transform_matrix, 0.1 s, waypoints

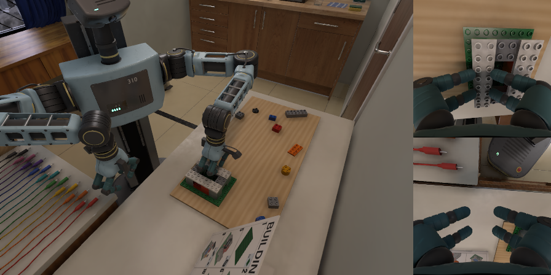R 385 -133 876, 0 0 -100, -50 87 0, 32, tips 19 -24 109, 19 24 109, -19 24 109, -19 -24 109. L 454 159 811, 3 -7 -100, 42 -90 8, 20, tips 19 19 109, 19 -17 108, -19 -17 108, -19 19 110. Base. Camera 870 -124 1451, -61 38 -69, 54 84 -2
right matrix: -0.865 -0.502 0.000 0.385 -0.502 0.865 -0.001 -0.133 0.000 -0.001 -1.000 0.876; gripper: 0.032; thumb: 0.019 -0.024 0.109; index: 0.019 0.024 0.109; middle: -0.019 0.024 0.109; ring: -0.019 -0.024 0.109
left matrix: 0.907 0.419 0.032 0.454 0.420 -0.905 -0.072 0.159 -0.001 0.078 -0.997 0.811; gripper: 0.020; thumb: 0.019 0.019 0.109; index: 0.019 -0.017 0.108; middle: -0.019 -0.017 0.108; ring: -0.019 0.019 0.110
base: 0.000 0.000 0.000

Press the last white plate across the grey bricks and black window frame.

right matrix: -0.869 -0.494 0.001 0.385 -0.494 0.869 0.001 -0.133 -0.002 0.000 -1.000 0.876
left matrix: 0.908 0.418 0.025 0.454 0.419 -0.906 -0.067 0.158 -0.006 0.071 -0.997 0.814; gripper: 0.025; thumb: 0.019 0.022 0.109; index: 0.019 -0.020 0.108; middle: -0.019 -0.020 0.108; ring: -0.019 0.022 0.110
